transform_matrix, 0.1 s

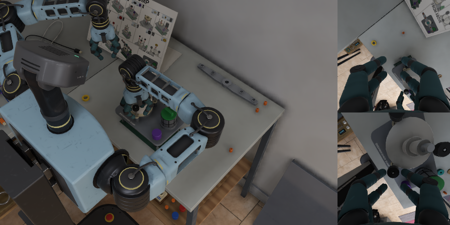R 351 56 168, -1 0 -100, 90 -44 0, 29, tips 19 -23 131, 19 23 131, -19 23 131, -19 -22 131. L 417 281 260, 0 0 -100, 83 -55 0, 30, tips 18 23 131, 19 -23 131, -19 -23 131, -19 23 131. Base. Camera -145 -567 1230, 43 41 -81, 68 -73 0
right matrix: 0.442 0.897 -0.006 0.351 0.897 -0.442 -0.002 0.056 -0.005 -0.005 -1.000 0.168; gripper: 0.029; thumb: 0.019 -0.023 0.131; index: 0.019 0.023 0.131; middle: -0.019 0.023 0.131; ring: -0.019 -0.022 0.131
left matrix: 0.552 0.834 0.000 0.417 0.834 -0.552 0.000 0.281 0.000 0.000 -1.000 0.260; gripper: 0.030; thumb: 0.018 0.023 0.131; index: 0.019 -0.023 0.131; middle: -0.019 -0.023 0.131; ring: -0.019 0.023 0.131
base: 0.000 0.000 0.000

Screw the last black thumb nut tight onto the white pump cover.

right matrix: 0.443 0.896 -0.006 0.351 0.896 -0.443 -0.002 0.056 -0.005 -0.004 -1.000 0.168; gripper: 0.015; thumb: 0.019 -0.012 0.131; index: 0.019 0.012 0.131; middle: -0.019 0.012 0.131; ring: -0.019 -0.011 0.131
left matrix: 0.552 0.834 0.000 0.417 0.834 -0.552 0.001 0.281 0.001 -0.001 -1.000 0.260; gripper: 0.029; index: 0.019 -0.022 0.131
